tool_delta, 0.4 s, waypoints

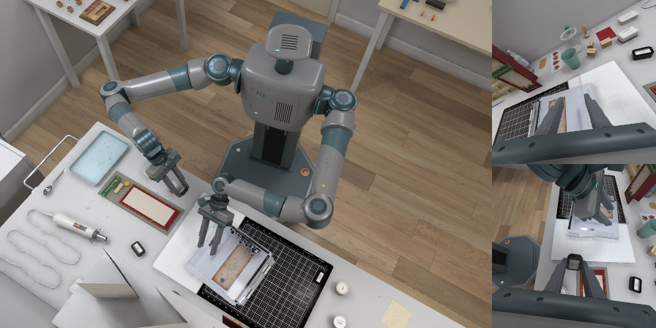R -180 1530 695, 41 86 -30, -59 0 -81, 35. L -76 1574 481, -23 68 -69, -77 31 56, 51. Base. Camera 1676, 4 88 47, 100 -4 0

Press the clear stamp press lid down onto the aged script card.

R499500500500500500491 L465529535500500500499 B500500500
